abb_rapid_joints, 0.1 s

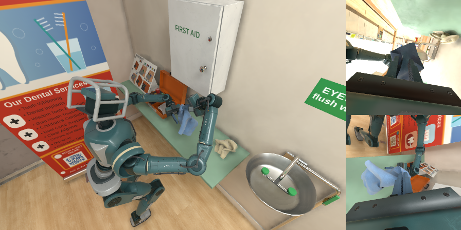R joints 95 45 -54 80 -44 100 -136, 435 -158 340, -20 77 -61, -15 59 79, 2. L joints 71 27 -68 90 133 -51 -61, 450 -84 164, -20 -95 -24, 98 -21 0, 26. Torso joints 265. Base. Camera -4 -684 935, 41 60 -69, 81 -59 -4
T_ROB_R: MoveAbsJ [95.5,44.7,-53.7,80.5,-44.3,100.2,-135.7], vmax, fine, tool0;
T_ROB_R: g_MoveTo 1.9;
T_ROB_L: MoveAbsJ [71.1,27.1,-68.2,90.5,133.1,-50.8,-60.7], vmax, fine, tool0;
T_ROB_L: g_MoveTo 26.2;
Set_torso [265.0];
Set_base [0.0,0.0,0.0];

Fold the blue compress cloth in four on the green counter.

T_ROB_R: g_MoveTo 0.0;
T_ROB_L: MoveAbsJ [71.2,25.2,-68.9,90.3,131.8,-49.2,-59.7], vmax, fine, tool0;
Set_base [-0.1,0.1,0.0];
